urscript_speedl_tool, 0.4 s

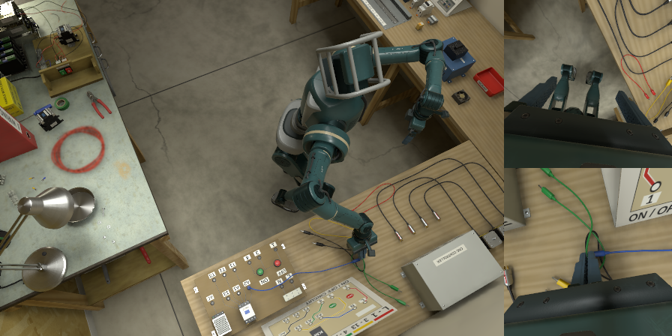R 463 1483 251, 20 89 -42, -90 -1 -43, 3. L 653 1283 726, 0 100 0, -34 0 -94, 110. Base. Camera 1532, 1 92 40, 100 -1 0

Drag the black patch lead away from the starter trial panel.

speedl(in_tool([-0.013, -0.092, 0.044, 0.00, 0.00, 0.00]), a=5) # right
rq_move(255) # right
speedl(in_tool([0.000, 0.000, 0.000, 0.00, 0.00, 0.00]), a=5) # left
rq_move(0) # left
set_base([0.000, 0.000, 0.000])
